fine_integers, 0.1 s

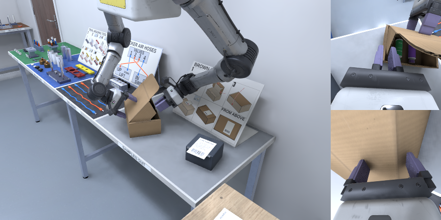R -17 -163 102, -76 28 -58, 54 -20 -81, 92. L -96 -10 154, 78 -29 -56, -34 -94 1, 16. Base. Camera 428 813 688, -49 -72 -49, -83 56 0
-1655,-16316,10221,-18670,-12988,6711,9202,-9640,-1018,15388,25951,-4443,13750,1567,0,0,0

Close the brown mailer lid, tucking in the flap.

-1688,-16250,10188,-18682,-13003,6708,9193,-8317,1776,16064,25678,-4038,12405,1567,-3,17,0
